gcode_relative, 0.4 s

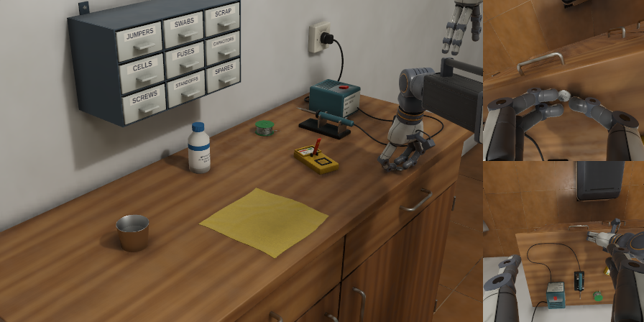R 506 -418 297, 0 0 -100, 0 100 0, 126, tips 0 -75 146, 12 74 147, -12 74 147. L 562 -263 1, 15 -13 -98, 34 94 -7, 9, tips 0 16 129, 12 -15 130, -12 -7 130. Camera -18 998 685, 59 -68 -45, -76 -65 0

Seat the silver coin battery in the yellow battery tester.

T2 G91 G1 X0.4 Y0.1 Z2.6 A0.0 B0.0 C0.0 S0.0
T2 M100 (thumb) 0.0 -1.6 -0.8
T2 M100 (index) 0.0 1.1 0.1
T2 M100 (middle) 0.0 1.0 0.1
